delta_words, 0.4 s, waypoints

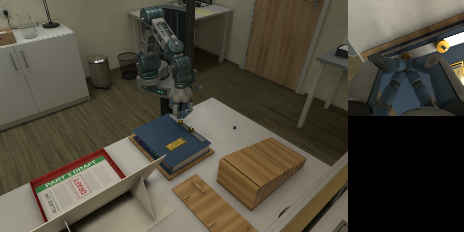R 26 723 997, 0 100 0, -47 0 -88, 7, tips 0 -13 157, 13 0 157, 0 14 157, -13 0 157. Base. Camera 1597, 0 59 81, 100 1 0

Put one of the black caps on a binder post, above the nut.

R down 6 away 1 close 7t500511494i483500490m500483490r517500490
